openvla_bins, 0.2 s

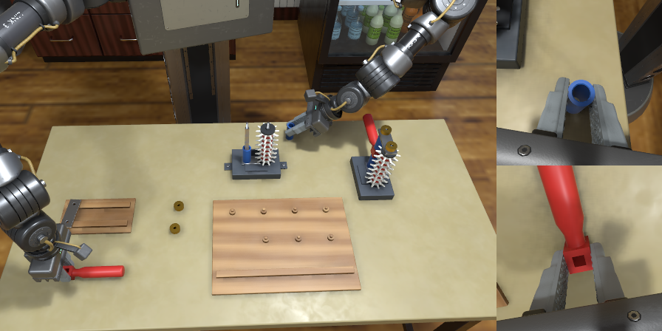R -412 237 922, -2 60 80, 3 80 -60, 23. L 123 -107 1179, -71 33 62, 16 -78 60, 21. Base. Camera 1672, 2 -60 -80

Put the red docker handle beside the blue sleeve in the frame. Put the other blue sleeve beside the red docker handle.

130 115 113 128 130 131 0 128 128 128 128 128 128 0 128 128 128
